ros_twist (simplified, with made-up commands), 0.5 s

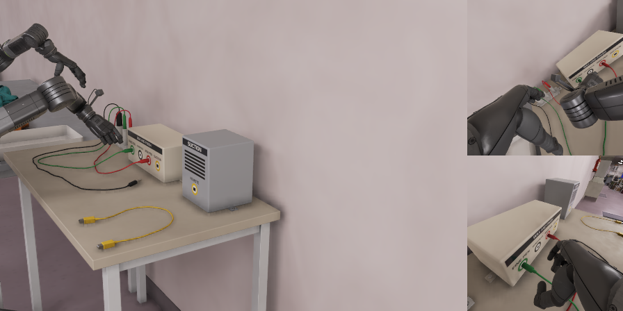R 602 -67 94, 49 10 -87, 21 -98 0, 29, tips 16 16 107, 16 78 107, 6 43 74, -10 40 66, -21 39 60. L 472 76 308, 0 0 -100, -100 0 0, 96, tips 15 12 123, 21 -106 124, 4 -106 125, -13 -107 122, -28 -104 102. Base. Camera -139 -2013 702, 53 79 -31, 83 -55 2

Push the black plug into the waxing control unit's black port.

right_twist: {linear: {x: -0.007, y: -0.034, z: -0.004}, angular: {x: 0.00, y: 0.00, z: 0.05}}
right_gripper: {position: 0.030}
right_thumb: {thumb_x: 0.000, thumb_y: 0.000, thumb_z: 0.000}
right_index: {index_x: 0.000, index_y: 0.000, index_z: 0.000}
right_middle: {middle_x: 0.000, middle_y: 0.000, middle_z: 0.000}
right_ring: {ring_x: 0.000, ring_y: 0.000, ring_z: 0.000}
right_little: {little_x: 0.000, little_y: 0.000, little_z: 0.000}
left_twist: {linear: {x: 0.000, y: 0.001, z: 0.000}, angular: {x: 0.00, y: 0.00, z: 0.00}}
left_gripper: {position: 0.096}
left_thumb: {thumb_x: 0.000, thumb_y: 0.000, thumb_z: 0.000}
left_index: {index_x: 0.000, index_y: 0.000, index_z: 0.000}
left_middle: {middle_x: 0.000, middle_y: 0.000, middle_z: 0.000}
left_ring: {ring_x: 0.000, ring_y: 0.000, ring_z: 0.000}
left_little: {little_x: 0.000, little_y: 0.000, little_z: 0.000}
cmd_vel: {linear: {x: 0.000, y: 0.000}, angular: {z: 0.000}}
